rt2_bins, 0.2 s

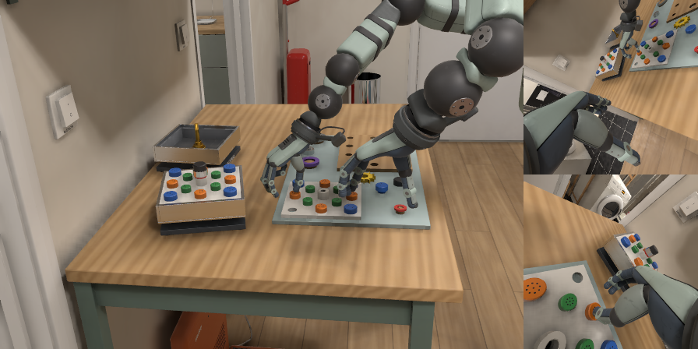R 600 33 40, 0 0 -100, 91 40 0, 33, tips 12 16 104, 20 62 105, 6 62 105, -8 34 55. L 412 339 183, 1 0 -100, -90 44 -1, 81, tips 13 10 103, 18 -89 104, 3 -89 105, -11 -90 102. Base. Camera 439 1123 563, 17 -90 -40, -98 -16 -5

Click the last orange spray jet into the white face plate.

0 128 128 128 128 128 128 154 128 129 128 128 128 128 128 128 128 128 128 128 128 128 128 128 128 128 0 128 128 128 128 128 128 128 128 128 128 128 128 128 128 128
